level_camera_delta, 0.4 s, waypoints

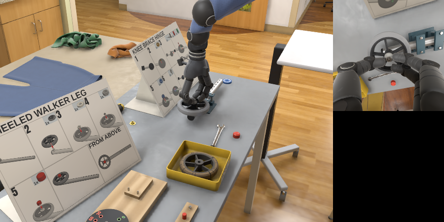R 113 667 1195, 0 100 0, 69 0 72, 14, tips 0 -19 158, 15 18 161, -15 17 160. Base. Camera 1585, 0 51 86, 100 -1 0

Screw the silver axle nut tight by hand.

R503499503499425500499t500500500i500500500m500500500 B499500500
